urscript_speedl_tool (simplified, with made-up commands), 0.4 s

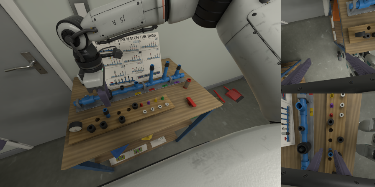R -147 331 255, 1 100 0, 24 0 -97, 40. L -444 276 39, 0 100 0, 95 0 31, 128. Base. Head -18 49. Camera 465, 0 75 66, 100 0 0

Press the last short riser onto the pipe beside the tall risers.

right: speedl(in_tool([-0.056, 0.036, 0.055, 0.00, 0.00, 0.00]), a=5)
right: rq_move(176)
left: speedl(in_tool([0.000, 0.000, 0.000, 0.00, 0.00, 0.00]), a=5)
left: rq_move(0)
set_base([0.000, 0.000, 0.000])
set_head([0.00, 0.00])
